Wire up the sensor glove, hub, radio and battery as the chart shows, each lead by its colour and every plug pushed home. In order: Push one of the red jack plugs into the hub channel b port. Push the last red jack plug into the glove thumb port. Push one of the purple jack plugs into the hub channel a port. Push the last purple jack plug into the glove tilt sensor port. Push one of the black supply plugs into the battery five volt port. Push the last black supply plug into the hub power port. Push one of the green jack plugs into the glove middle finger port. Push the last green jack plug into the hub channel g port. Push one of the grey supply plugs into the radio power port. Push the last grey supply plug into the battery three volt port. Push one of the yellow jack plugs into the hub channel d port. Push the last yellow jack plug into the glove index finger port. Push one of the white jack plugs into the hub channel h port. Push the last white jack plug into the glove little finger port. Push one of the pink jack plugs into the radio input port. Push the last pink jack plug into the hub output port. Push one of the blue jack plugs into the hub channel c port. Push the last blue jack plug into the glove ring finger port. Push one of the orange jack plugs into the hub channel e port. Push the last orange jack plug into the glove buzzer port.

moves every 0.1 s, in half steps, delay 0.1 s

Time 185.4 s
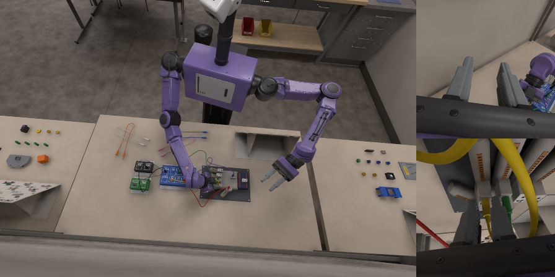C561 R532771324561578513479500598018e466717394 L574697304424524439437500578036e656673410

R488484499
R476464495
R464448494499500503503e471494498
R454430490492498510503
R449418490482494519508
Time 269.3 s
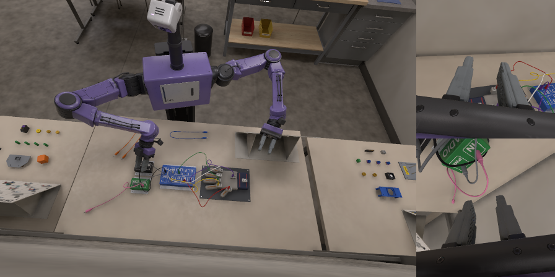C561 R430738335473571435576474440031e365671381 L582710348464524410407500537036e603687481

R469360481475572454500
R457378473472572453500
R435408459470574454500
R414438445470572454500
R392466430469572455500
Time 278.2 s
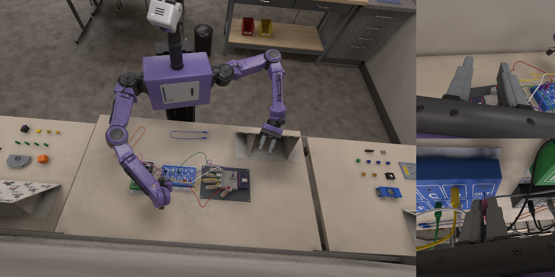C561 R457772330487578561402500479010e412702357 L582710348464524410407500537036e603687481

R500510500
R500510500
R498510501
R500508500
R500504500
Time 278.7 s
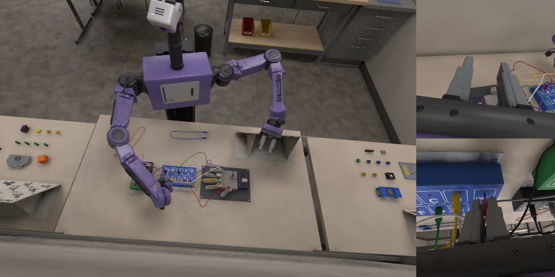C561 R457774330487578561402500479010e412703357 L582710348464524410407500537036e603687481

hold
hold
R500510500499500498500
R500520500
R500526500
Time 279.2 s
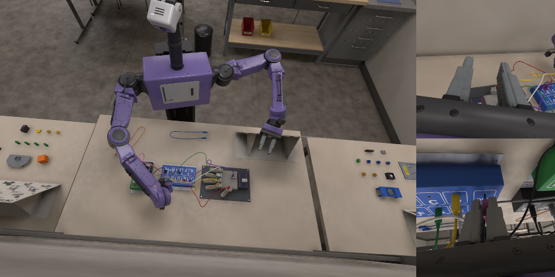C561 R457775330487578561402500479010e413704357 L582710348464524410407500537036e603687481

R502524499
R502522499
hold
hold
hold
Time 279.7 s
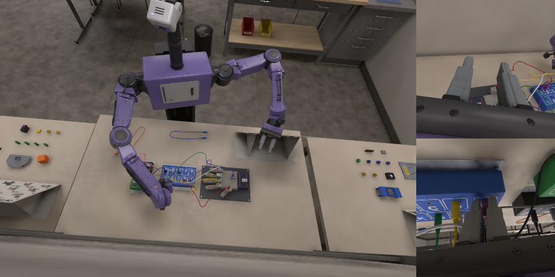C561 R457777330487578561402500479010e414705357 L582710348464524410407500537036e603687481

R500506500
R500498500
hold
R502496499
Re498506501
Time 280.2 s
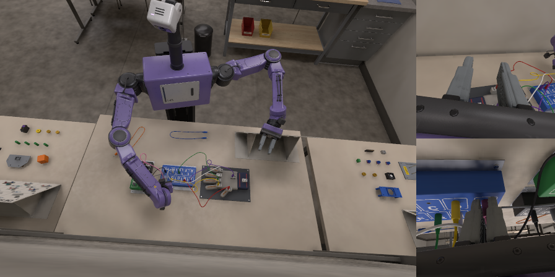C561 R457777330488578561402501479010e413705357 L582711348464524410407500537036e603687481

hold
hold
hold
R502498499
R502500499500500500510
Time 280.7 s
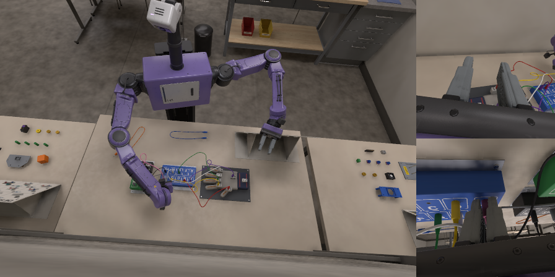C561 R457777330487579561402500479010e413706357 L582710348464524410407500537036e603687481

R502500499500500500509
hold
hold
R499500498
R500494496
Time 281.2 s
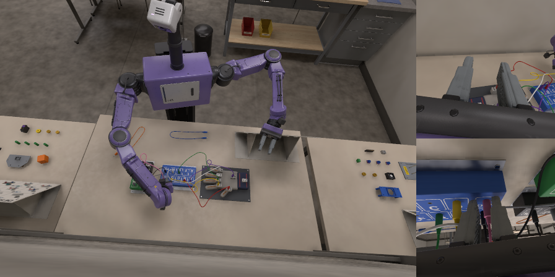C561 R457777330487579561402500479019e413706357 L582711348464524410407500537036e603687481

R501484488
R504466479
R508450468
R509432461499500498500
R512418459499498494505
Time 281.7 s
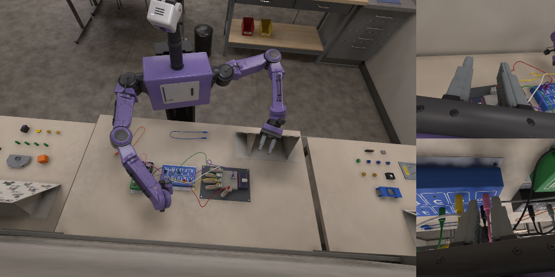C561 R458770326488579561402500479019e418701357 L582710348464524410407500537036e603687481

R511404466498494486500
R514394478496490477506
R516386493494484468500
R522382505493482459504
R537392518490478454500
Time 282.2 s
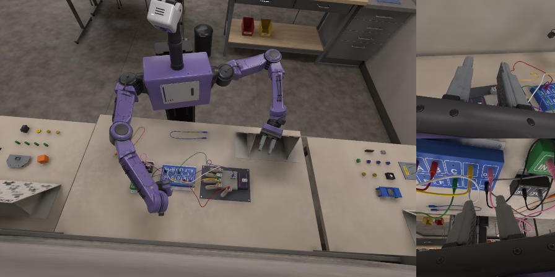C561 R461747320496582557405516472034e414689357 L582711348464524410407500537036e603687481

R553408531489476452500
R576436547487476451500
R591458560485476452500
R595480580483476453500
R591492595480476452500
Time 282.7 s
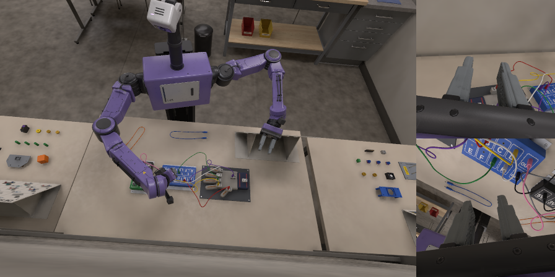C561 R479730331519585549427546449034e403688358 L582710348464524410407500537036e603687481

R583504610479476453500
R572514617477476453500e457570511
R564530618475476454500e458574514
R556546615473478455500
R549562614469478457500
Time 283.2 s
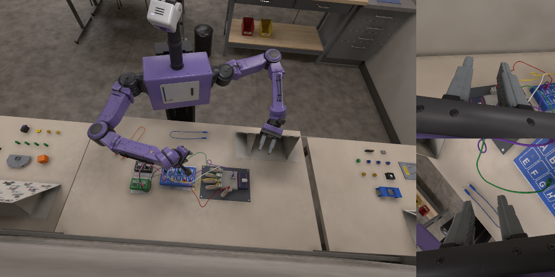C561 R494733354539583539455554429034e393702360 L582710348464524410407500537036e603687481

R546572611468478459500
R543580610467478460500
R541584611465478461500
R541584611461480463500e490570526
R540582609459480463500e502570528
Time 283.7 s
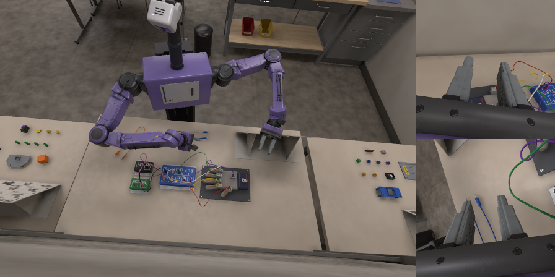C561 R505752382560576524487539409034e388717365 L582710348464524410407500537036e603687481

R539584605458480466500e509572529
R536584600457482469500e515576533
R530582585461484472500
R525574570464486474500
R516560545472490482500
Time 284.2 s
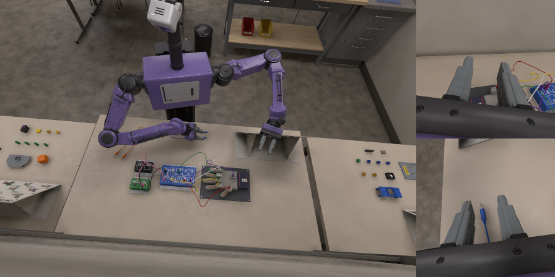C561 R513768401574566512505512401034e391733373 L582710348464524410407500537036e603687481

R509544529481494487500
R502524514
hold
hold
hold
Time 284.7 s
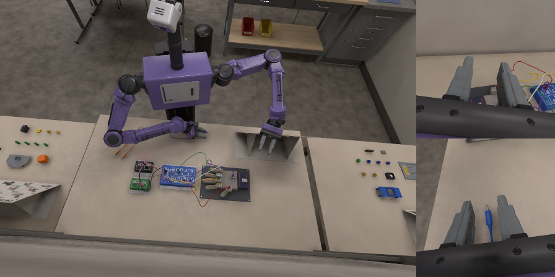C561 R514775406579561508509500400034e391738376 L582710348464524410407500537036e603687481

R499528503498500501489
R498554505
R498566505
R499554503
R500534500
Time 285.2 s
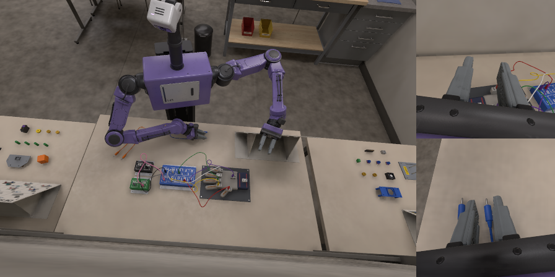C561 R514784407578562507510500400023e391741379 L582710348464524410407500537036e603687481

hold
hold
R497504499501500502477
hold
R499504498
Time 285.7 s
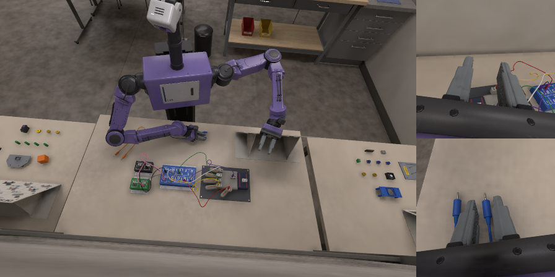C561 R514786407579561508510500400010e391741380 L582710348464524410407500537036e603687481

hold
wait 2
R499494498
R498482496501500502500
R497456488506502504500e498482486
R494436476513506505500e495468474
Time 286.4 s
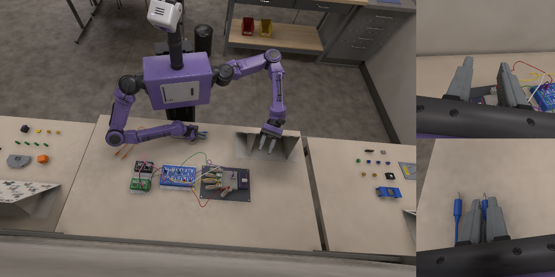C561 R514783406578562508509501400010e391740378 L582711348464524410407500537036e603687481

R488418455526512510500e490448463
R483408433541520517500e487432456
R477402414552526523500e483422457
R472402403559530528500e484424464
R470402395562534531500e488428468
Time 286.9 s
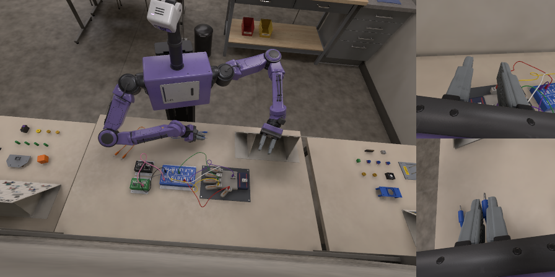C561 R510765393572568515494528404010e387725370 L582711348464524410407500537036e603687481

R469400393561536534500e498438472
R468400391560536535500
R469400393559538537500
R466406390555538539500
R462418388554540541500
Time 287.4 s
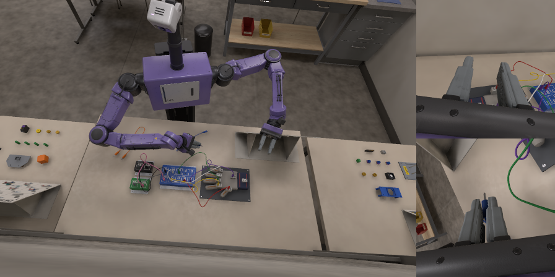C561 R503743368559575530457561433010e389711363 L582710348464524410407500537036e603687481

R454438383550540543500
R446460380549542546500
R433486385546542549500
R426508395543542551500
R425536417539542553500
